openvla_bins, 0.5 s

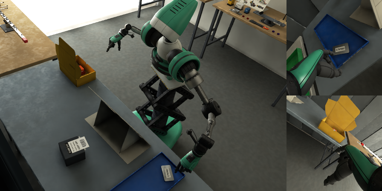R -247 -375 2032, -27 76 59, -76 20 -62, 72, tips 15 -12 123, 15 105 123, 6 43 74, -10 41 66, -21 39 59. L 231 387 1342, 8 62 78, 82 -49 30, 38, tips 26 -28 126, 25 -107 123, 5 -55 112, -10 -38 61, -22 -38 56. Base. Camera 2059, 12 -71 -70

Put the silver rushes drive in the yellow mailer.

128 128 128 128 128 128 191 128 128 128 128 128 128 128 128 128 128 128 128 128 128 128 128 128 128 128 128 128 255 124 138 126 128 128 128 129 112 130 128 127 130 128 127 130 128 128 128
